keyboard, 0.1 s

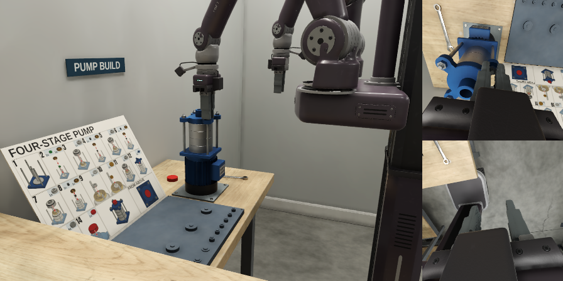R 266 138 1301, -1 100 0, 37 0 93, 44. L -10 184 1005, 1 100 -1, -45 0 -89, 12. Base. Camera 1180, 0 26 97, 100 0 0

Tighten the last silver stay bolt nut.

L> x12
